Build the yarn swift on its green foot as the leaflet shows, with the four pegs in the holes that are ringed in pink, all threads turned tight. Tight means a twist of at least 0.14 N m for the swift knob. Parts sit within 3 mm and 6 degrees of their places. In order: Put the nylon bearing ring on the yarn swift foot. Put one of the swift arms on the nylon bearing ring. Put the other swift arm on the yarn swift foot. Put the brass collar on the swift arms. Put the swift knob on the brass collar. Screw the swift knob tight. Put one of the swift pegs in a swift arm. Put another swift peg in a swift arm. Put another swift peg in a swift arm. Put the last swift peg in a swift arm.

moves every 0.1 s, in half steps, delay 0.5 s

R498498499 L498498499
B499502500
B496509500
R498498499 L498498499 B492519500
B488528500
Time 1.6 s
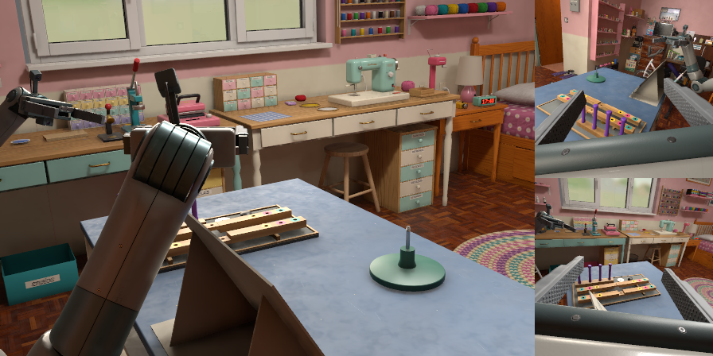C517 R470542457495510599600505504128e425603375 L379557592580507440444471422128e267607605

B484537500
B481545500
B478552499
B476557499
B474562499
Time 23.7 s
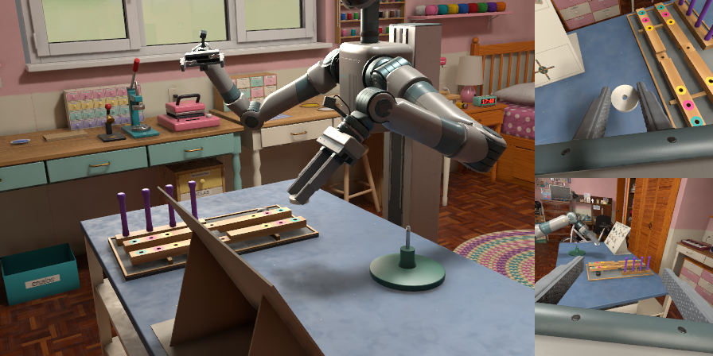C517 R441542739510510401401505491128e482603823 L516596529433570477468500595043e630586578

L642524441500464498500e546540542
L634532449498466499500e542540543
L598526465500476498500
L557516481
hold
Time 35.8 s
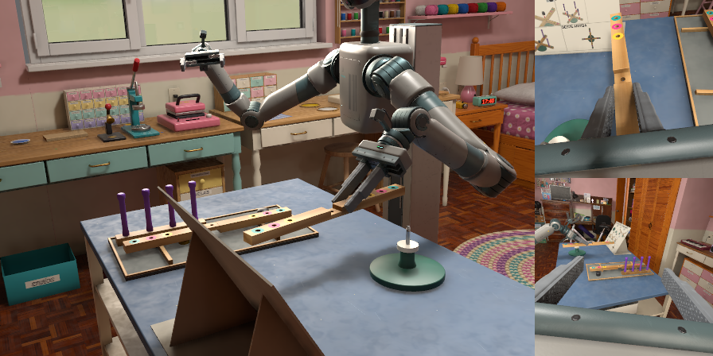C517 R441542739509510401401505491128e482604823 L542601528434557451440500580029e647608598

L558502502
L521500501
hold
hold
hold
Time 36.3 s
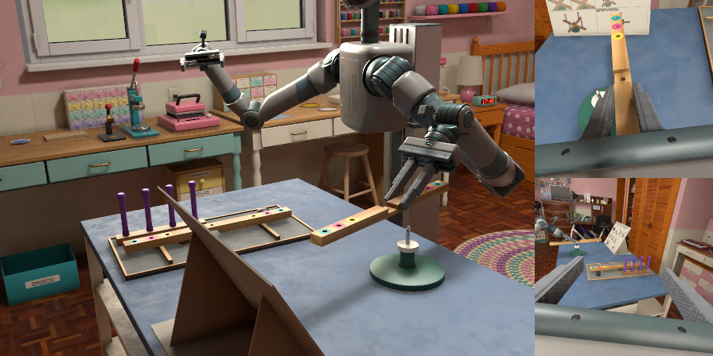C517 R441542739509510401401505491128e482604823 L569601526439557445433500574029e659613611

L506496474
L509496448
L511498439e493478471
L510500450
L507500471
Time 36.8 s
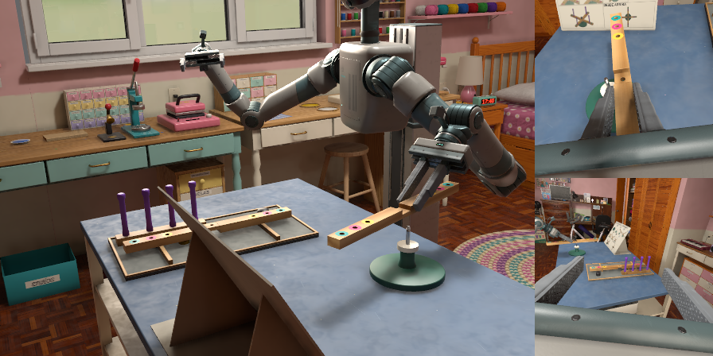C517 R441542739509510401401505491128e482603823 L572602526440557444432500573029e660614612

L505500486
L503502497
L502506500
L502510501
L502510501
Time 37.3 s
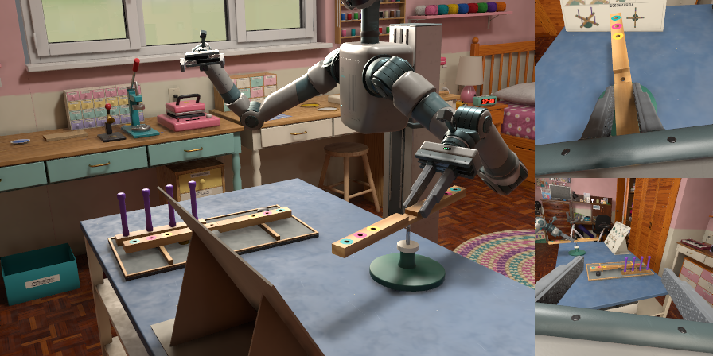C517 R441542739509510401401505491128e482604823 L573602516440557445432499574029e658611608

L503506503
hold
L501498504
hold
L500496502
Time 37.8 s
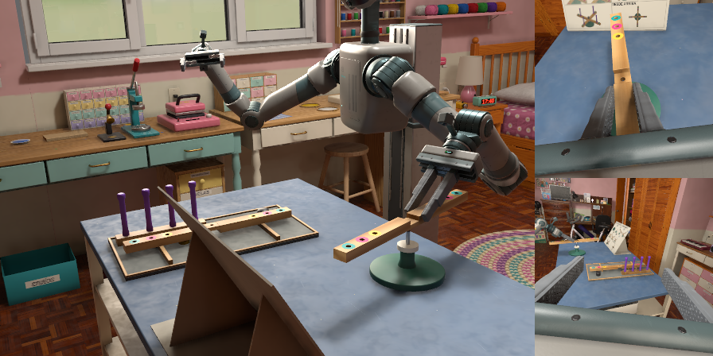C517 R441542739509510401401505491128e482604823 L574604515440557444432500573029e658611609

hold
L500502502
L500512502
L500518502
hold
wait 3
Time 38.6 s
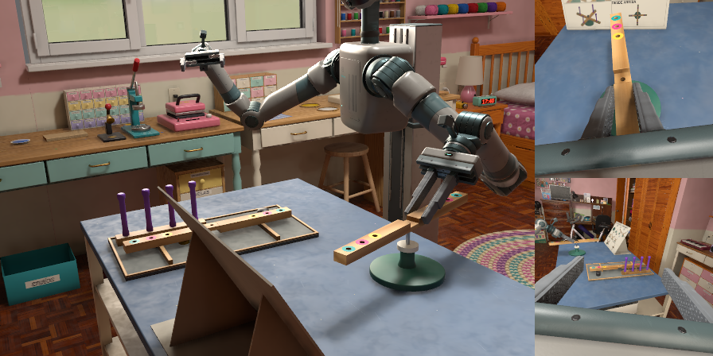C517 R441542739509510401401505491128e482604823 L573605515440557444432500573029e658612610

L504502499
L506500499
L505498497
hold
hold
hold
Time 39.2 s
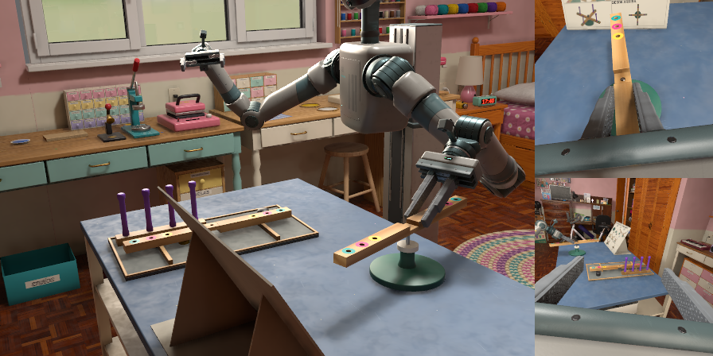C517 R441542739509510401401505491128e482604823 L573607515439556444432500573029e658613611

L501498504
L500498508
hold
hold
hold
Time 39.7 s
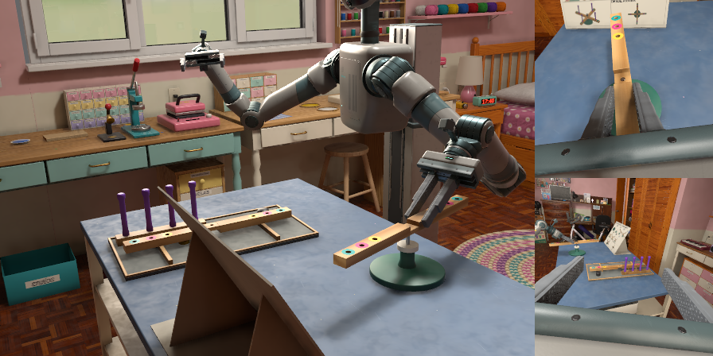C517 R441542739509510401401505491128e482604823 L574607515439557445433499574029e658613610

hold
hold
L500498502
L500500502
hold
L502500501
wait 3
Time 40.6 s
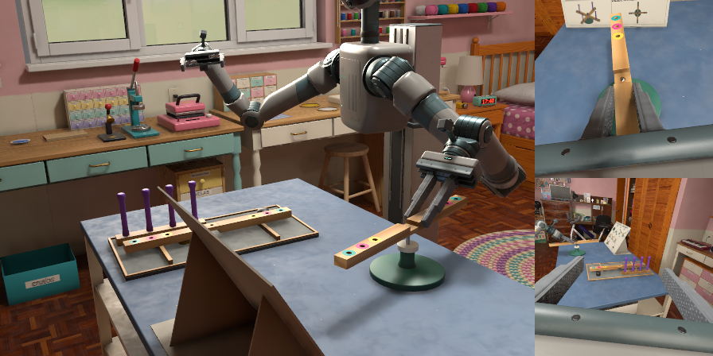C517 R441542739509510401401505491128e482604823 L574607516440557444432500573029e658613610

L500516502
L500532502
L501538504
L503528503
hold
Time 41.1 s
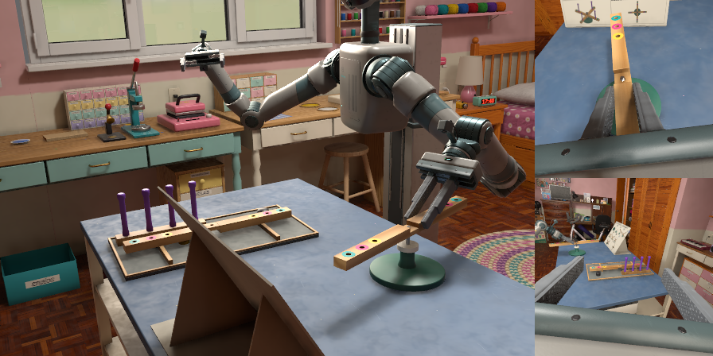C517 R441542739509510401401506491128e482604823 L574608516440557445432500573029e658613611

L500504502500502500519
L500498502
hold
hold
hold
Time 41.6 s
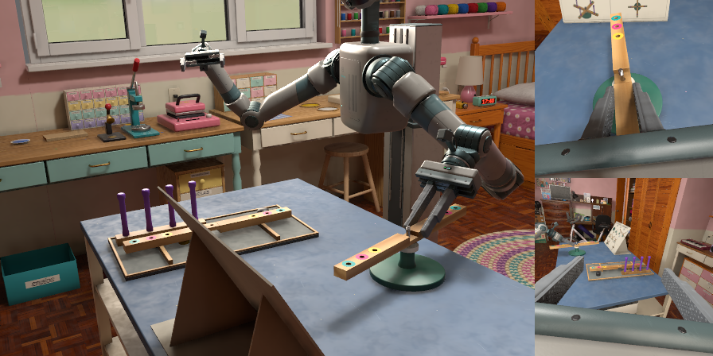C517 R441542739509510401401505491128e482604823 L574614516440557444432500573029e658616613

hold
L514476513
L519456524
L492444533501502498500
L451450535503504495500
L407462530504508493500
L381478528506508492500
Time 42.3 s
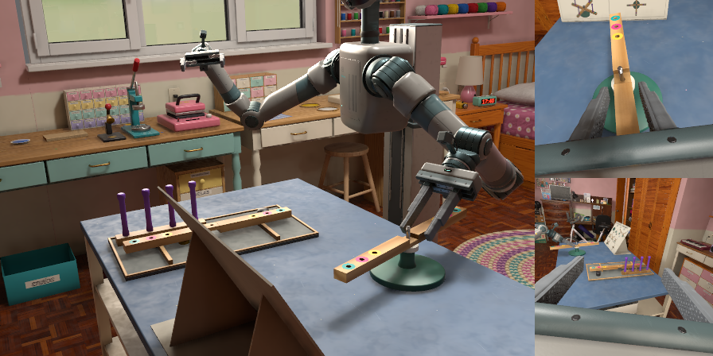C517 R441542739509510401401505491128e482604823 L574614516439557445433500574048e658616613

L371488529508510492500
L368494534508510492500
L369498538508510492500
L371500543506510492500
L372502547506510490500e438442429
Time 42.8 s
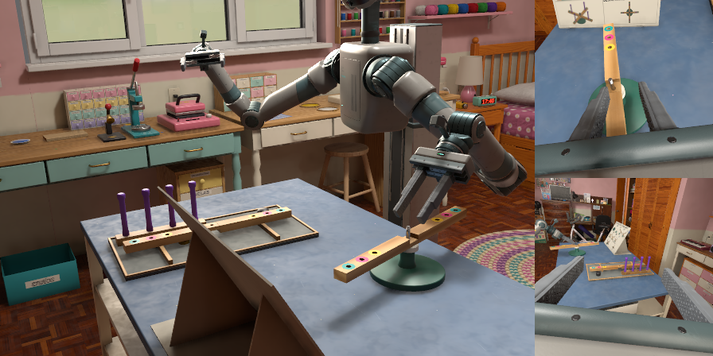C517 R441542739509510401401505491128e482604823 L566605521440560447434500575048e656610606

L373504553506510490500e437434430
L376506556506510490500
L378510562508510492500
L381512568508510492500
L382514572506512492500
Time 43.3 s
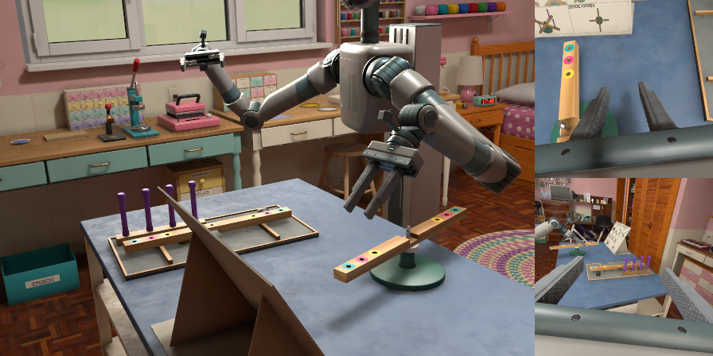C517 R441542739509510401401505491128e482604823 L539605528440566455439500580048e644601591

L385516577506512492500e421380440
L388516580506512492500
L402516577506510492500
L418516568504508493500
L428516564504508493500e396290479
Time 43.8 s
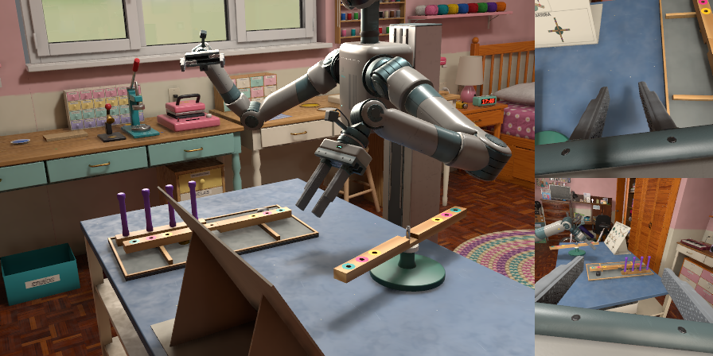C517 R441542739509510401401505491128e482604823 L513607540443573462445500583048e629586577

L427520570504508493500e373298497
L416526583506510492500
L409532596508510492500
L411534597508510492500
L436526574
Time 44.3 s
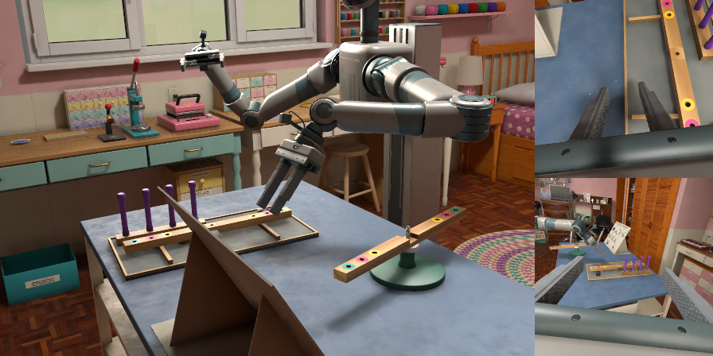C517 R441542739509510401401505491128e482603823 L492611554445577467450501587048e612550567

L466514544
hold
L500498506
hold
hold
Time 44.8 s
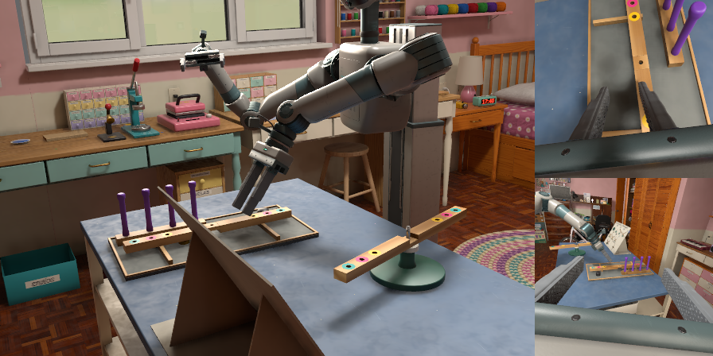C517 R441542739509510401401506491128e482604823 L475617570449581473455501589048e583524571

hold
L491514496
L482532492
L474542488
L476540488
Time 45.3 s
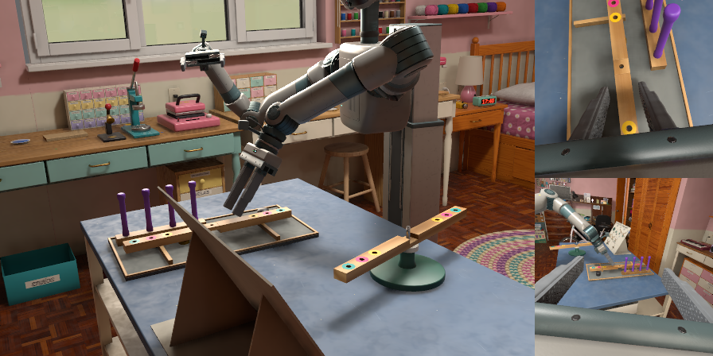C517 R441542739509510401401505491128e482604823 L472619574448582475456500590048e580523572

L482528492
L488518495
hold
L498504499
hold
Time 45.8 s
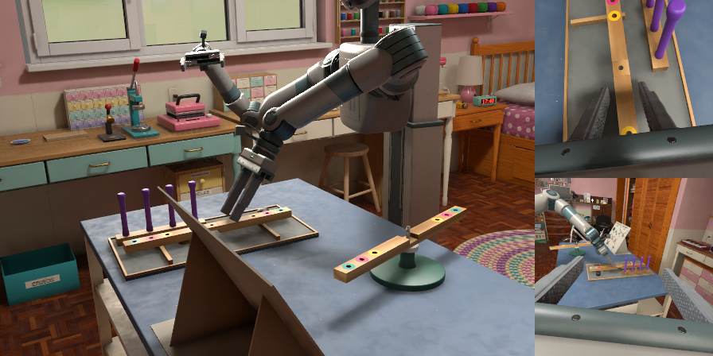C517 R441542739509510401401505491128e482604823 L469624572449582475456500590048e575525572

hold
hold
L502496501500500500460
L502496501500500500460
L502496501500500500460
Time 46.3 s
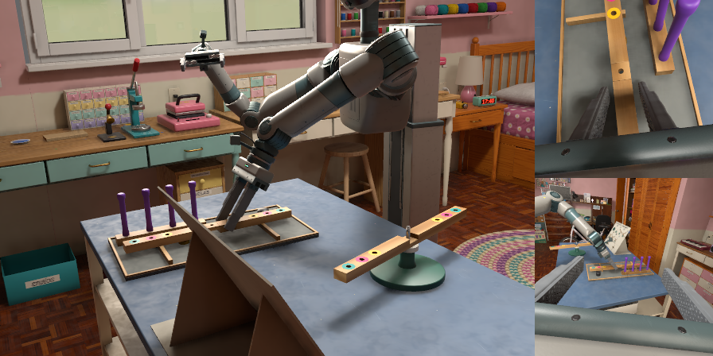C517 R441542739509510401401505491128e482604823 L467627571448582475456500590048e572526573

L502498501500500500490
L500496502500500500490
L500496502500500500490
hold
hold
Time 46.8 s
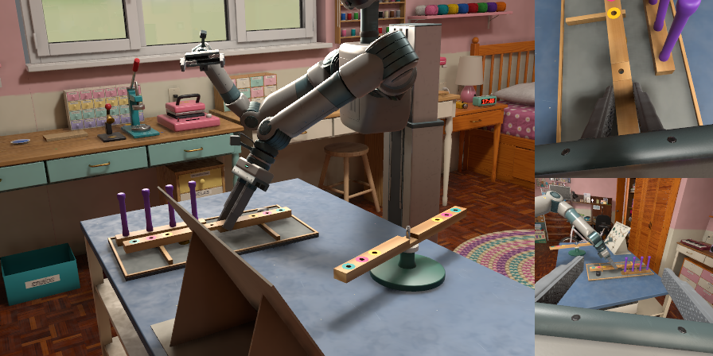C517 R441542739509510401401505491128e482604823 L467628571448582475456500590029e572526573

hold
L503498503
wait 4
L502468501
L502438500
L505400497500496500500
L515382488498492500500
L535384468498478500500
L555400449498466500500
L572424434500456500500
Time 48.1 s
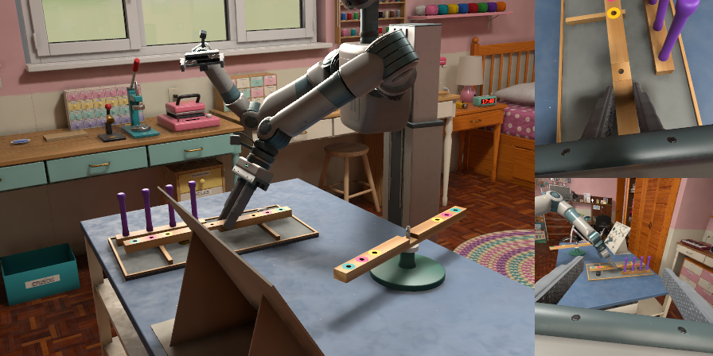C517 R441542739509510401401506491128e482604823 L467624571449582475456500590029e573524573

L579440430500452500500
L583452429500450500500
L584458433498448500500
L586462435498448500500
L587466438498448500500
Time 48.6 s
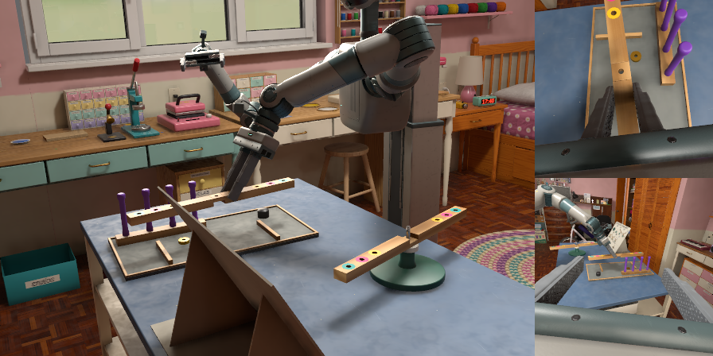C517 R441542739509510401401505491128e482604823 L474604564453582467443500582029e585518573

L590468440498450500500
L591472444498450499500
L593476445498450499500
L594480449498448499500
L595484451500448500500
